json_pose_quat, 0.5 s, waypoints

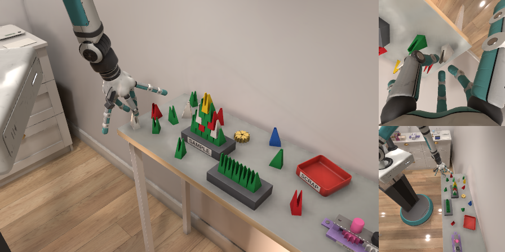R 347 435 75, 31 15 -94, -32 95 5, 29, tips 0 -23 147, 112 -37 129, 13 18 146, -13 18 146, -112 -37 129. Base. Camera 352 -503 652, 16 80 -58, 98 -20 -2
{"arm": {"position": [0.347, 0.435, 0.075], "rotation": [0.166, -0.155, 0.973, 0.050], "gripper": 0.029, "thumb": [0.000, -0.023, 0.147], "index": [0.112, -0.037, 0.129], "middle": [0.013, 0.018, 0.146], "ring": [-0.013, 0.018, 0.146], "little": [-0.112, -0.037, 0.129]}, "base": [0.000, 0.000, 0.000]}

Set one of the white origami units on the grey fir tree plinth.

{"arm": {"position": [0.348, 0.436, 0.050], "rotation": [0.166, -0.154, 0.973, 0.049], "index": [0.112, -0.037, 0.130], "little": [-0.112, -0.037, 0.130]}}
